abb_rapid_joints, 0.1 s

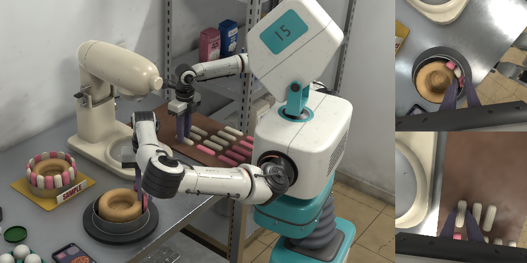R joints 95 34 -97 83 -85 86 -120, 529 -181 20, 0 0 -100, -18 -98 0, 25. L joints 125 52 -119 111 -71 83 -4, 419 250 91, 0 0 -100, -83 -56 0, 20. Torso joints 349. Camera -344 1414 1204, 38 -75 -54, -88 -47 3
T_ROB_R: MoveAbsJ [95.3,33.5,-97.0,83.4,-85.1,86.3,-120.1], vmax, fine, tool0;
T_ROB_R: g_MoveTo 24.5;
T_ROB_L: MoveAbsJ [124.8,52.3,-118.8,111.5,-71.0,82.6,-3.6], vmax, fine, tool0;
T_ROB_L: g_MoveTo 19.9;
Set_torso [348.9];

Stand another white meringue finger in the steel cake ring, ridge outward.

T_ROB_R: MoveAbsJ [96.4,33.7,-96.3,83.7,-84.4,87.7,-119.9], vmax, fine, tool0;
T_ROB_R: g_MoveTo 24.0;
T_ROB_L: MoveAbsJ [126.0,52.3,-117.8,110.9,-69.7,84.4,-3.9], vmax, fine, tool0;
